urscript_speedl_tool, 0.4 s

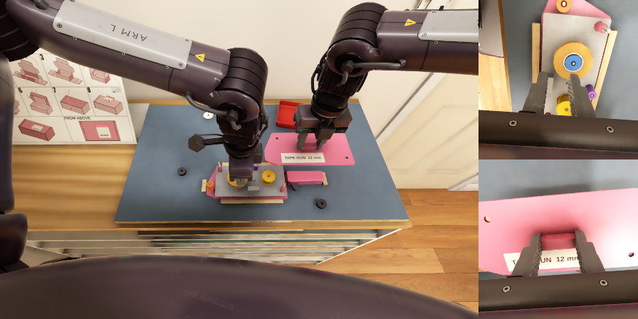R 182 455 334, 0 100 0, 100 0 1, 39. L 3 477 257, 0 100 0, -1 0 100, 25. Base. Camera 586, 0 85 53, 100 0 0

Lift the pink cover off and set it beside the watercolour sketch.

speedl(in_tool([0.075, 0.230, 0.039, 0.00, 0.00, 0.00]), a=5) # right
rq_move(187) # right
speedl(in_tool([-0.079, -0.027, 0.007, 0.00, 0.01, 0.00]), a=5) # left
rq_move(198) # left
set_base([0.000, 0.000, 0.000])
